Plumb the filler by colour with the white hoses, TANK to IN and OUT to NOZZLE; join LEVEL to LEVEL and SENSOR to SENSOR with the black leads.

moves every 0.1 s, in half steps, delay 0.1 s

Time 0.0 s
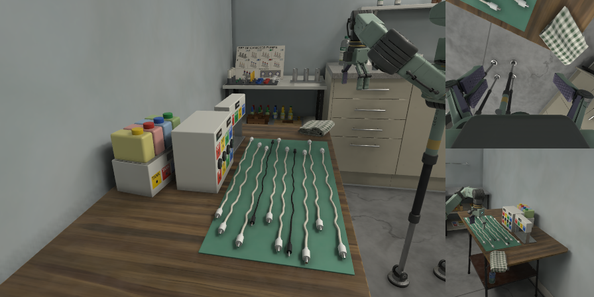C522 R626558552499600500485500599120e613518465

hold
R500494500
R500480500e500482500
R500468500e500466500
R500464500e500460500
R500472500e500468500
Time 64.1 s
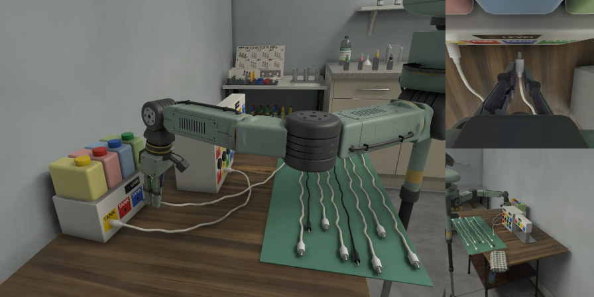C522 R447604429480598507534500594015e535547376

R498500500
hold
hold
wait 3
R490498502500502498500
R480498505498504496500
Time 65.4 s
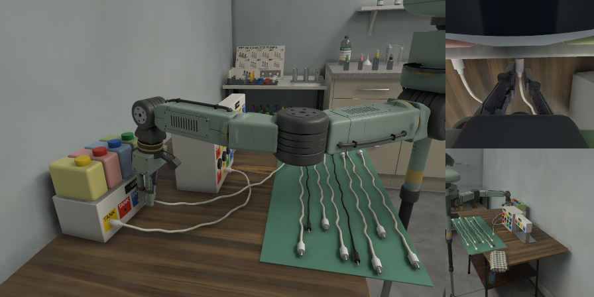C522 R441604430483598507536500593015e531547384

R490502504502500508500
R496502500
R498500500
hold
hold
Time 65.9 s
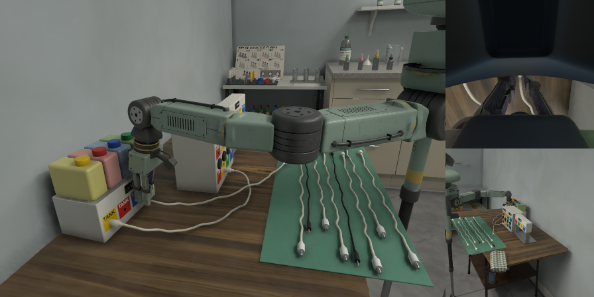C522 R440604431483598506535500594015e531547386

R500500500500500500500
hold
hold
hold
R500500500500500500511
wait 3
R500498500
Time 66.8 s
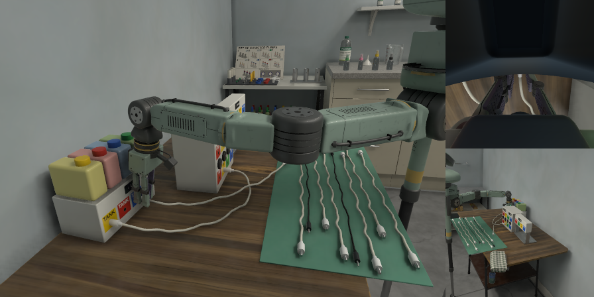C522 R440604431483598506535500594026e531547386

R508478496500502502500
R520452493502504502500
R544450488502514500500
R567470482500528500500e534486433
R577488481500536500500e543494425
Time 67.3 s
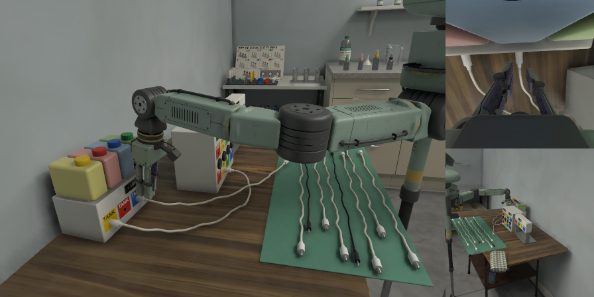C522 R445597430482598508540500592026e534544379

R579496481500538498500e544502432
R577500485500538498500e544506439
R578502489502538498500
R578502495502540498500
R580500505500540498500
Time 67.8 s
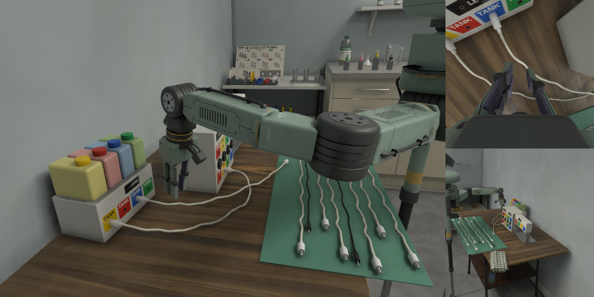C522 R465595425485598513568501573026e545545361

R581502519500540498500e529502469
R581502531500538498500
R580500549500536498500
R582502567502538498500
R577500577502536498500e490502510
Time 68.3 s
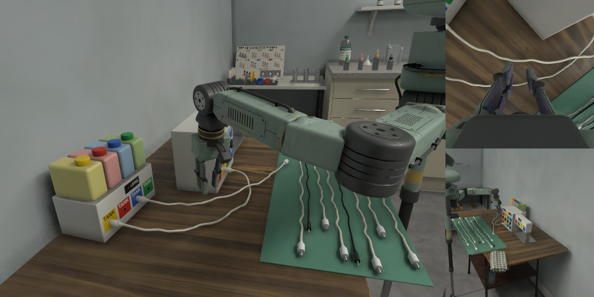C522 R487595431491598517589500545026e552547354

R575500579500534498500
R575500581500534500500
R573500581500532500500
R573500581502534498500e469498535
R575500581502534498500
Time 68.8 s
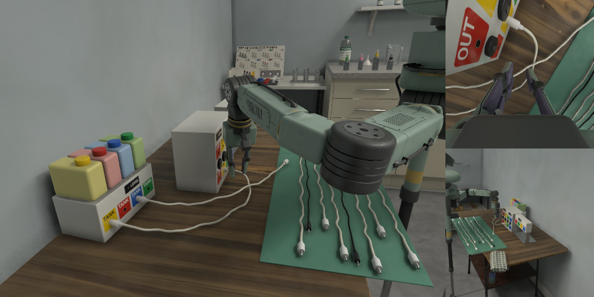C522 R507595452496598519599501515026e547547359

R575500581500532498500
R573502581500532500500
R573500581502534500500
R573500579502532498500e464494567
R573500581500532498500e461488573
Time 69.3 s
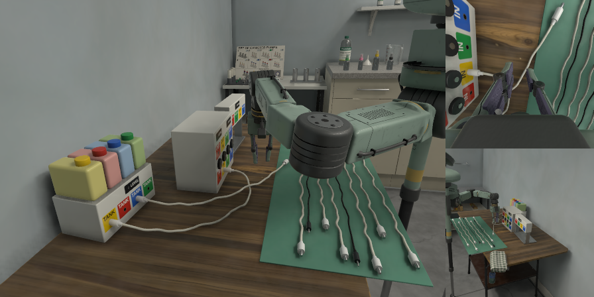C522 R527595474503598520599500484026e537547373

R573498581500534500500
R573498581502534500500
R573502579502532500500
R558500562502524500500
R542500546502518498500e488498556
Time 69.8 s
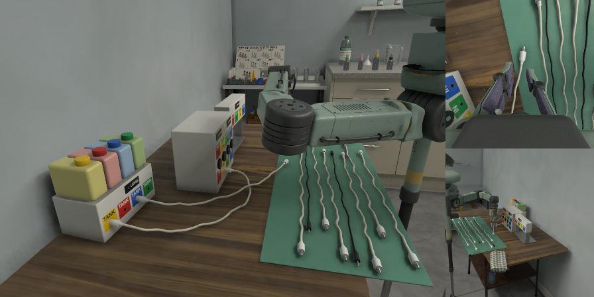C522 R547595496509598518589500454026e527546396

R521500525502510498500
R508500508500504500500
R500500500
hold
R498502500
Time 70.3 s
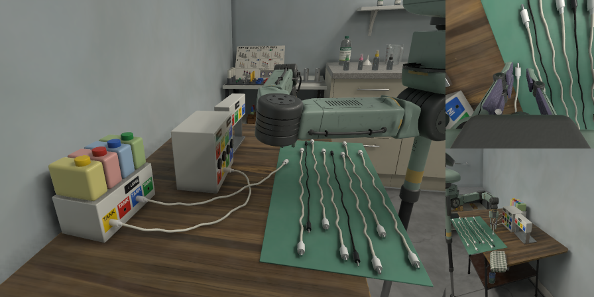C522 R553595502511598517585500447026e526545404

R490522490
R481546477500502500500
R477558473
R477558475e507530464
R485550483e507520476
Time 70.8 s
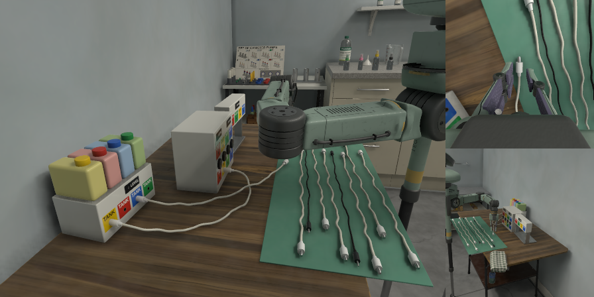C522 R549605498511598517584500446026e526550399

R494536492
R500520500
hold
R500500500
R500500500500500500474
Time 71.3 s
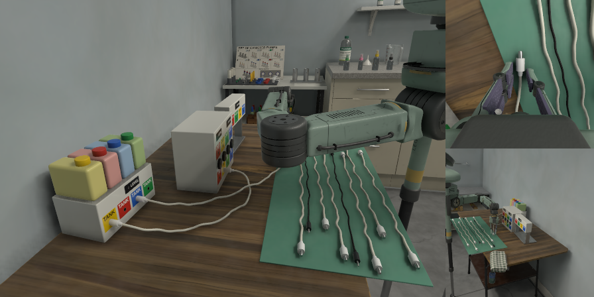C522 R548611496511598517584500446026e527554396

hold
hold
hold
hold
hold
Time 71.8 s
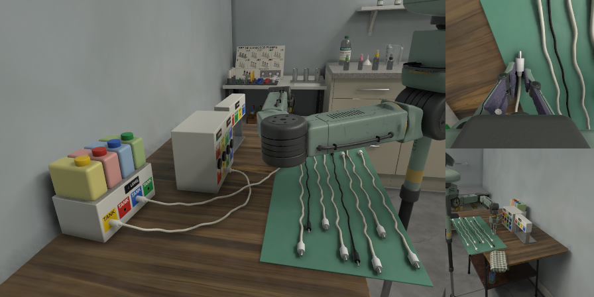C522 R548611496511598517584500446015e527554396

hold
hold
R500498500
R500476500
R498448500500496500500
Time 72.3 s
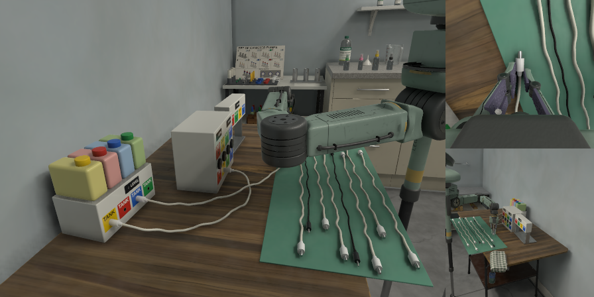C522 R548611496511598517584500446015e527554396

R492450500500484500500
R484466499500472500500e500476494
R480484501500466500500e500484492
R480490501500464500500e502484496
R482494501500464500500
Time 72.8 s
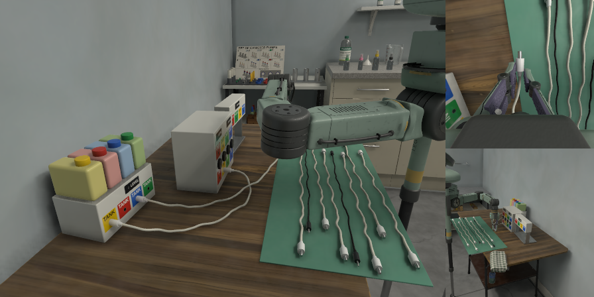C522 R544601497507598519594500465015e527548395

R482494499500462500500
R480492501500462500500
R480494501500464500500
R482494501500464500500
R482494499500464500500
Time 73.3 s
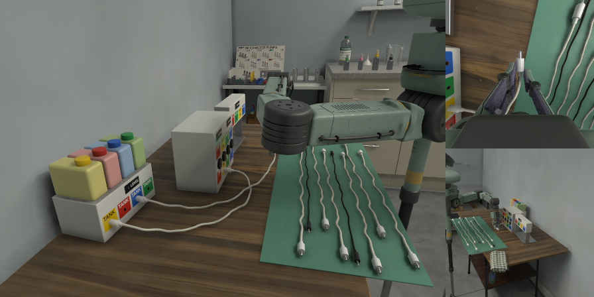C522 R539600497500598520600500499015e528546395

R480492499500464500500e500486498
R480492499500462500500e500484498
R482494501500462500500e500484504
R482496501500464500500e500488504
R480492501500464500500e500486506
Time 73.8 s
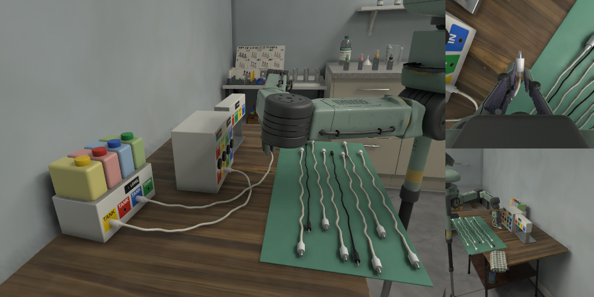C522 R534598497493598519593500536015e528542395

R482494499500464500500e500486506
R482494499500464500500
R482494499500464500500
R482496501498464500500
R484500501498464500500
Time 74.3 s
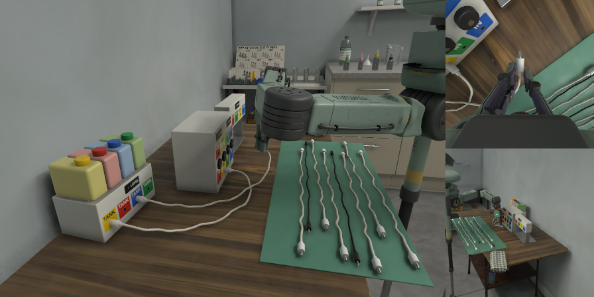C522 R529596497487598516578500563015e528539396

R486504500500464502500
R486506500500464502500
R488508502500462500500e498492514
R490512502500464500500e498494514
R490516502500464500500e497496516
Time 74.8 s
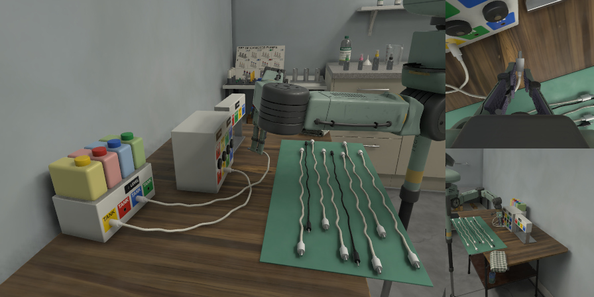C522 R525598497482598511552500585015e527538400

R490516502500464500500
R482518505500468500500
R472522507500474500500
R464520509500484500500
R462516509
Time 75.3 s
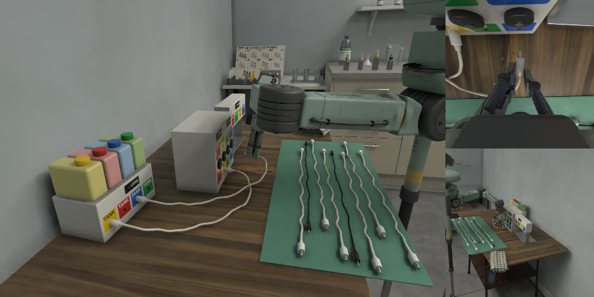C522 R520603498480598505526500597015e526539404

R474510505
hold
hold
hold
R488498506500498500500
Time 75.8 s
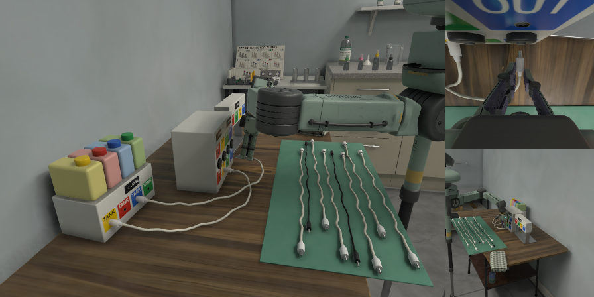C522 R516605499480598505525500597015e526541406

R478498509500496498500
R480500507
R482500505
R466500509e500492510
R451500514e497498516
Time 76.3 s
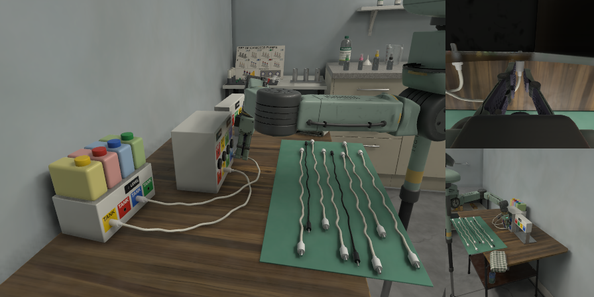C522 R511604501481598504523500597015e525541407

R468500509e500498506
R488500504e500500498
R498500498e500500496
Re500498498
R498500498
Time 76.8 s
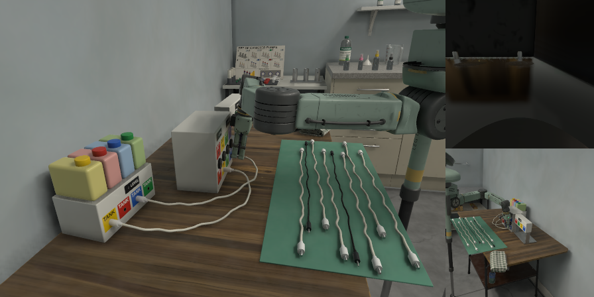C522 R508604502481598504523500597015e525541409

hold
hold
R498500498500500502511
hold
hold
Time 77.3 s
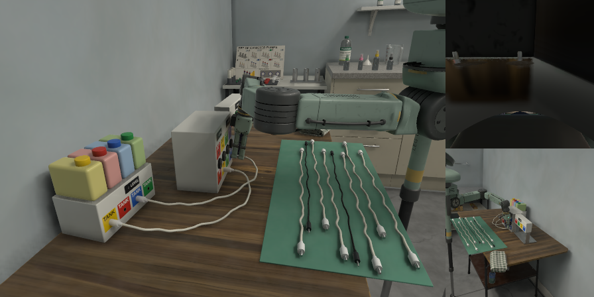C522 R508604502481598505523500597016e525541409

R498500500
hold
hold
R504496500
R512472496500498500500
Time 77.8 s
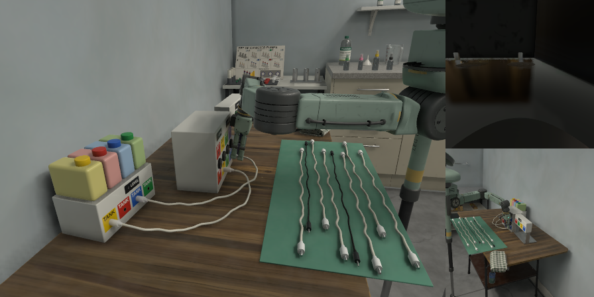C522 R508604502480598505523500597026e525541408

R522448495500494500500
R528454493500482500500e504470500
R530474493500468500500e504474506
R528492489498462500500
R527498485498462500500
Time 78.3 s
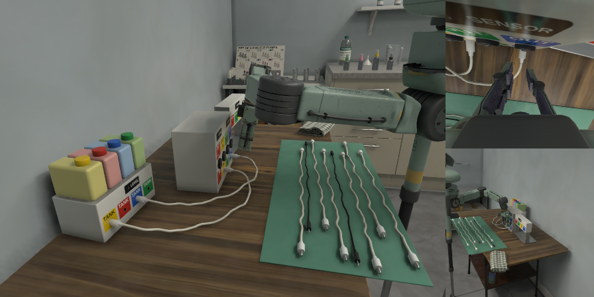C522 R514595500479598502507500600026e526535408

R525500469500462500500
R524500451500464500500
R521500423500464498500e512490440
R517500403500466498500
R516500390500468500500
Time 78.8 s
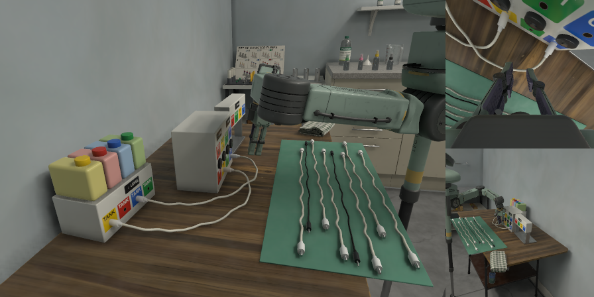C522 R521595483480598494469500595026e529533396

R516500392498470500500e531498407
R516500390498468498500e541490405
R516500392498470498500
R518500389498470500500
R518500391500468500500
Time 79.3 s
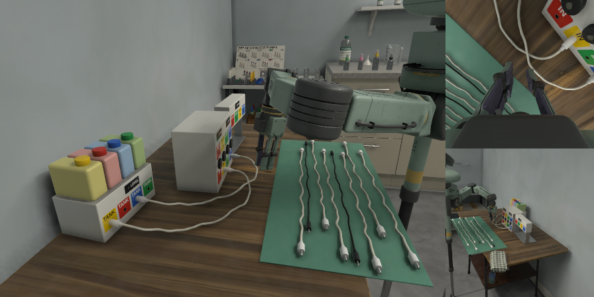C522 R525595457482598489446500584026e537532376

R516500390500468500500e571500410
R516500390498470498500e579496413
R516500392498470498500e583500423
R516500390498468500500e593502423
R516498392498470500500e596504431
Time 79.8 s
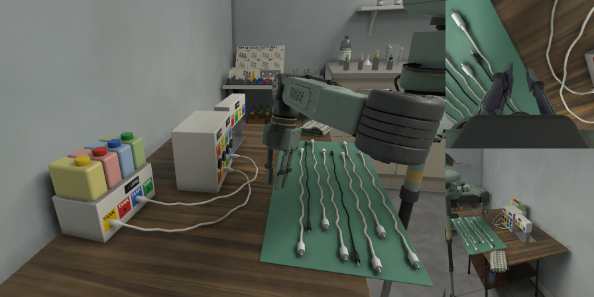C522 R530595424487598484422499563026e563533347

R516500392498470500500e602504438
R516500392500468500500e606506448
R518500391500468498500e610506454
R516500394498470498500e601504465
R513500400498472500500
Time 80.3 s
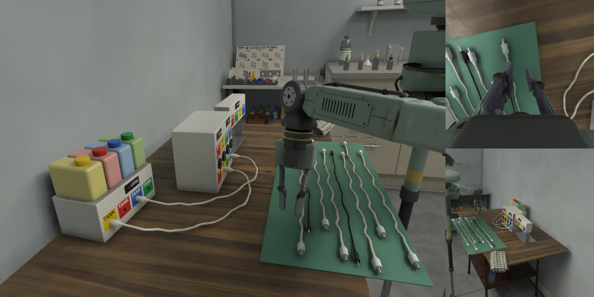C522 R535595395492598481407500538026e592535333

R513500418498476500500
R508498442498484500500
R503500472498492500500
R500500490
hold
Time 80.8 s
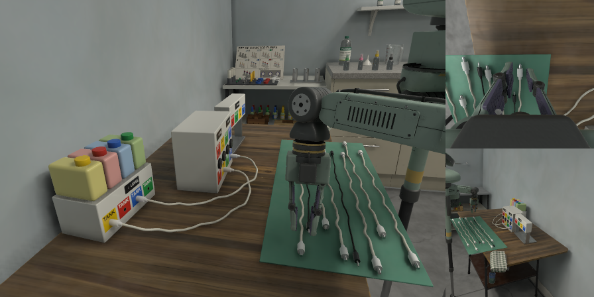C522 R537595382495598480403500525026e604536330

R500500500500500500500
R502504504
R505526518
R507550532
R507560536e468520503
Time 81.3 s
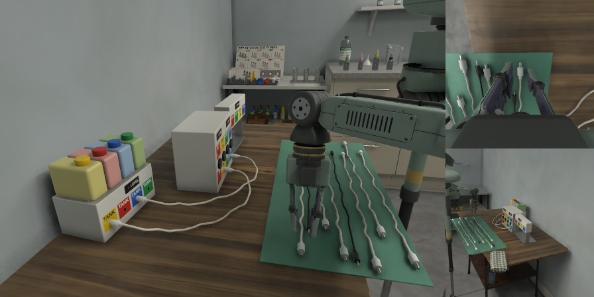C522 R538601385495598480403500525026e602539330

R507558530
R505546518
R502532508
R500516502
R502506500500498500500
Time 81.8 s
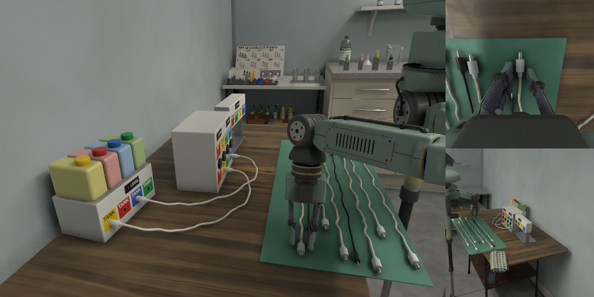C522 R539611390495598480403500525026e597543331

hold
R500500500500500500474
hold
hold
hold
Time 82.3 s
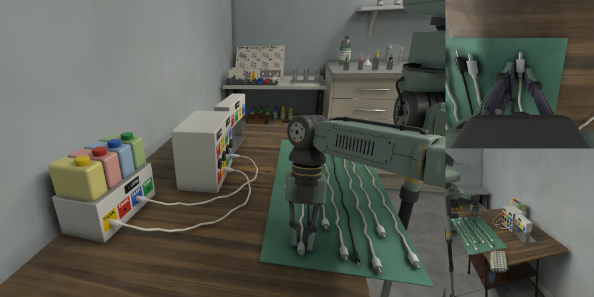C522 R539611390495598480403500525016e597543331

hold
hold
hold
hold
R500496500
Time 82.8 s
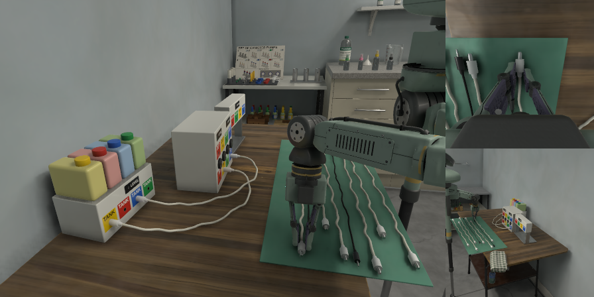C522 R539611390495598480403500525015e597543331

R496470500500502500500
R488446502500506500500
R464450509500518500500e474472509
R437470516500530500500e451482514
R423484521500536500500e441492516
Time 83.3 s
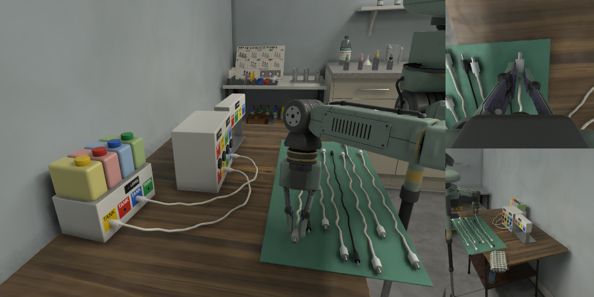C522 R531602391493598481407500537015e592539332

R421490521500538500500e441500518
R421492521500540502500e447500518
R421492519500538502500e451500518
R423490519500538502500e453498520
R423490519500538502500
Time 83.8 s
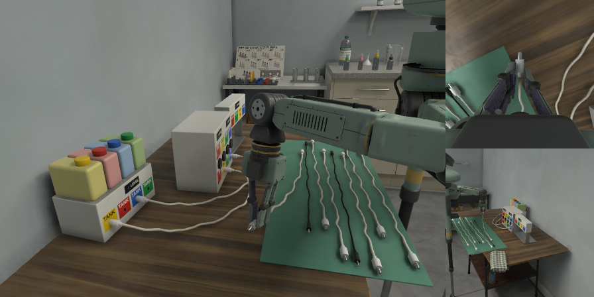C522 R512599396487598484423501564015e580538337

R423492521500538502500
R423492521502538502500
R423492521500538502500e455500526
R423490519500538502500e455500528
R427492517500536502500e461500527
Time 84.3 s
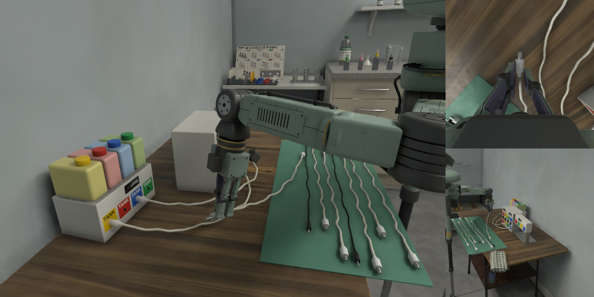C522 R491597402482598489450501587015e567539343

R431494518502538502500
R437494516500538500500
R443494514500538500500
R450496510500538502500
R454498508500538502500e479504517
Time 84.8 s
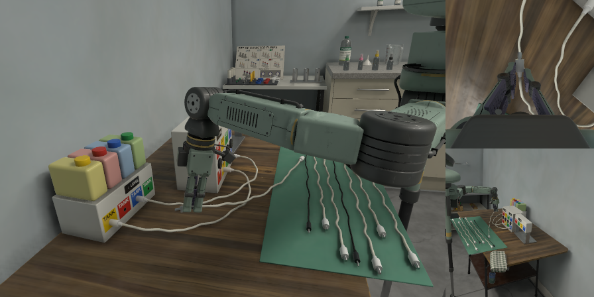C522 R474595406480598497484500599015e557541351

R458498509500538502500e479504517
R462498507500536502500e486504514
R464500507500538502500e481506517
R462504507500536500500e481508519
R446516512500532500500
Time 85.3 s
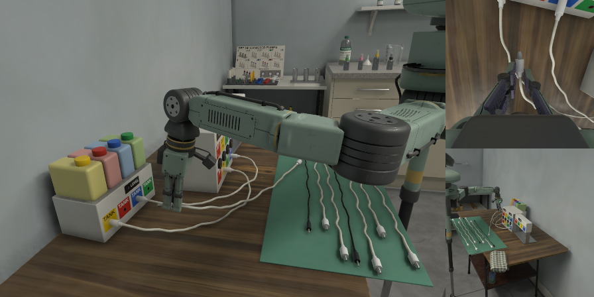C522 R462595408480598504522500598015e550543357

R429530520500526502500
R427536523500514502500
R435534524
R447526520
R457518515e472502543
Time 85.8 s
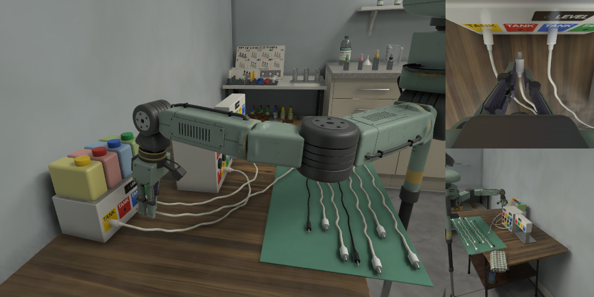C522 R446603414481598507534500594015e540548368

R476510509
R492502504
hold
hold
hold
hold
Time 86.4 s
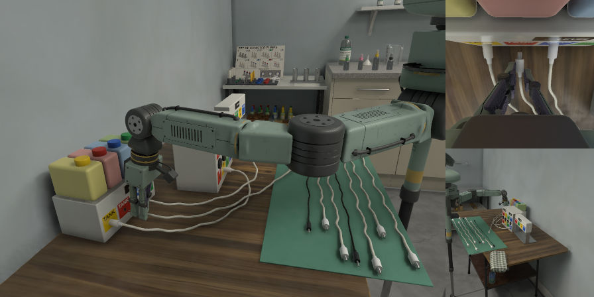C522 R441604415480598507533500594015e536548374

hold
R492498504500500498500
R484498507
R484498509498500498500
R482500505
R468500511
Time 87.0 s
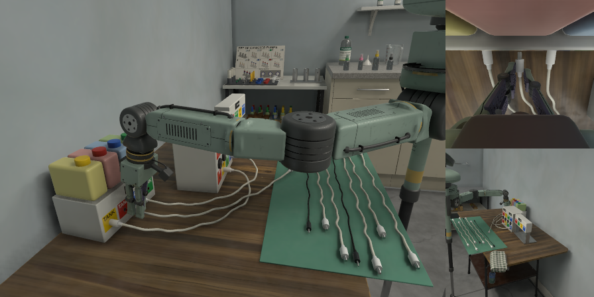C522 R439604417482598506533500594015e534548378

R455502514
R472502509
R492500504
R498500502
R498500502
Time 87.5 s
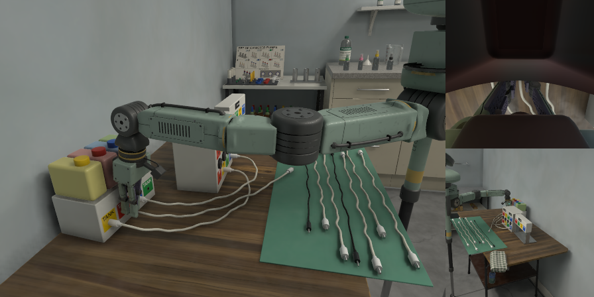C522 R435604417483598506533500594015e531548386

R498500502
hold
hold
R500500500500500500500
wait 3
R500500500500500500511
hold
hold
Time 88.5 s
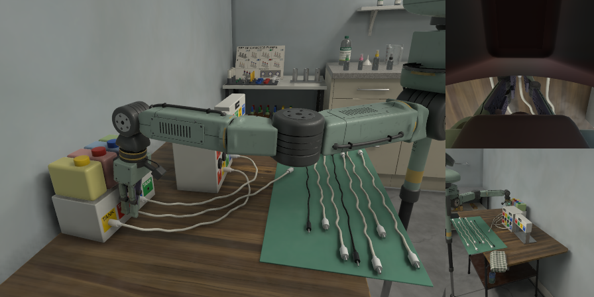C522 R435604417483598506533500594016e531548385

hold
hold
hold
R504490500
R514466496502502502500
R530450491502508502500
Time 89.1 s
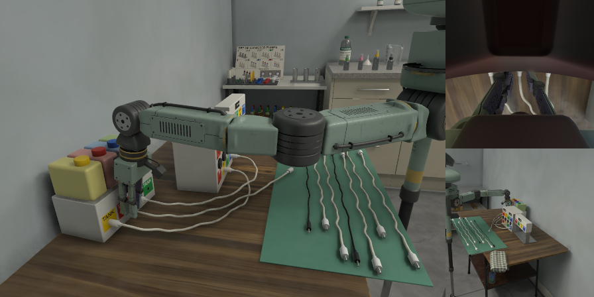C522 R436601417482598506534500594026e532547383

R553458486500522502500
R569478484500532500500e541492427
R571494482502536498500e542500431
R571498482502536498500e540506439
R569500484500536500500e540508445
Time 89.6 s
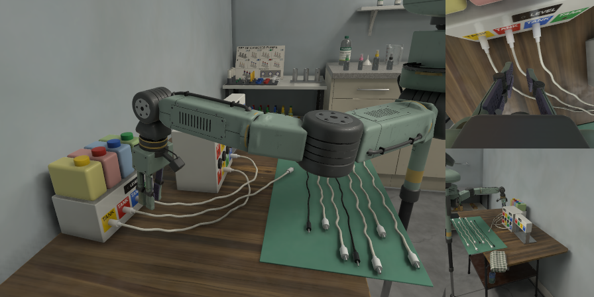C522 R451595414483598511555500584026e540545368

R571502486500538500500e544512447
R572500493502538498500e542510453
R572500499502538498500e539510459
R572498508500538498500e537506465
R573502519500538498500e527508475
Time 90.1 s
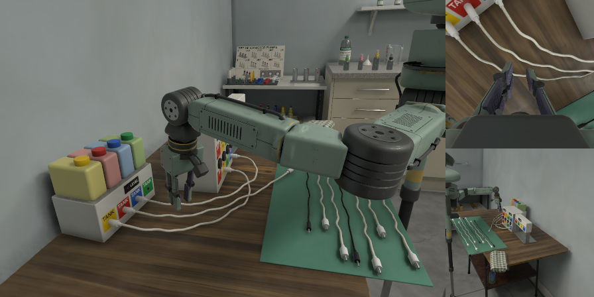C522 R470595412487598516580501560026e552547354

R571500528500536498500e525506479
R575500541500536498500e517504485
R576502557500538498500e508506492
R576500567502538498500e500504500
R576500573502536498500
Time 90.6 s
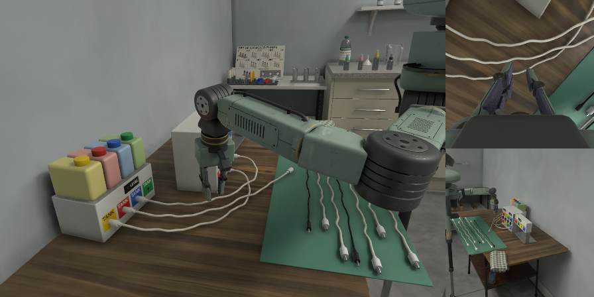C522 R492595424495598519596500527026e558549349

R577498577500536500500
R575500577500536500500
R573500575502536498500e479502517
R573500575502536498500
R577500577500536498500
